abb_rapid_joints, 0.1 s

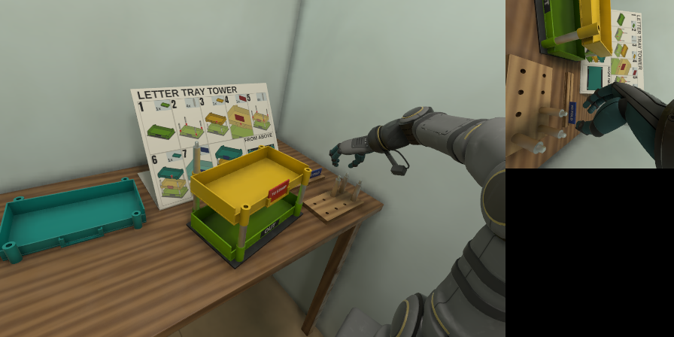R joints 81 -10 22 111 48 52 -115, 358 -294 130, 21 -49 -85, 92 40 0, 24, tips 12 21 104, 20 58 105, 5 57 105. Torso joints 326. Camera 172 360 450, 52 -68 -51, -75 -66 12
MoveAbsJ [80.9,-9.6,21.7,111.4,48.4,51.6,-115.2], vmax, fine, tool0;
g_MoveTo 24.3;
Set_thumb [12.3,20.7,104.4];
Set_index [20.0,57.8,105.0];
Set_middle [5.4,57.5,105.1];
Set_torso [326.1];

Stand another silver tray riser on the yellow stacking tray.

MoveAbsJ [80.4,-8.5,21.1,114.2,49.8,48.5,-118.2], vmax, fine, tool0;
g_MoveTo 24.4;
Set_thumb [12.2,20.7,105.0];
Set_index [19.5,57.7,104.8];
Set_middle [4.9,56.8,104.6];
